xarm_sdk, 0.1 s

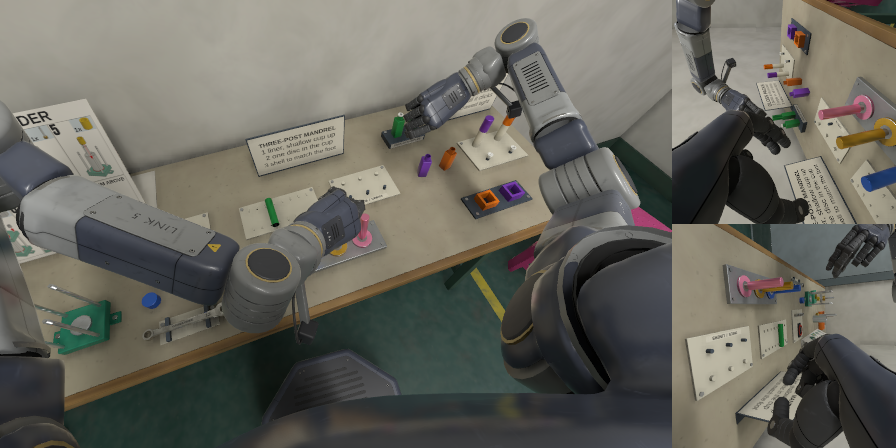R 577 -320 176, 50 38 -78, -61 79 0, 6, tips 17 32 106, 18 62 108, 6 43 74, -10 40 66, -21 39 60. L 370 -67 212, 76 8 -64, -10 99 0, 60, tips 15 -9 124, 24 -84 126, 6 -84 125, -10 -40 66, -22 -40 59. Base. Head -14 59. Camera 100 -19 637, 50 -13 -86, -25 -97 0
right.set_servo_cartesian([577.1, -320.0, 176.1, -179.8, 38.9, -142.2])
right.set_gripper_position(52)
right.move_thumb(17.4, 32.0, 106.3)
right.move_index(18.1, 62.5, 107.6)
right.move_middle(6.3, 43.4, 73.9)
right.move_ring(-10.3, 40.3, 66.3)
right.move_little(-21.3, 38.9, 59.8)
left.set_servo_cartesian([369.5, -67.5, 211.7, 180.0, 49.9, -174.2])
left.set_gripper_position(528)
left.move_thumb(14.9, -9.4, 124.4)
left.move_index(23.6, -84.0, 125.8)
left.move_middle(6.5, -84.1, 125.0)
left.move_ring(-9.8, -40.4, 65.8)
left.move_little(-21.7, -39.6, 59.0)
base.move(0.0, 0.0, 0.0)
head.move(-14.5, 58.8)

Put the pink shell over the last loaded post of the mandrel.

finish()
